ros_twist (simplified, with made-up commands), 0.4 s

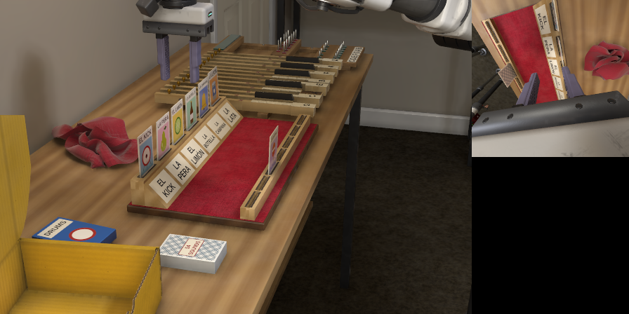R 714 -4 210, 1 0 -100, 98 -18 1, 43. Camera 481 1185 571, 11 -91 -39, -99 -11 -1

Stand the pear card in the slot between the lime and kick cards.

twist: {linear: {x: -0.173, y: -0.034, z: 0.073}, angular: {x: 0.00, y: 0.00, z: 0.00}}
gripper: {position: 0.060}
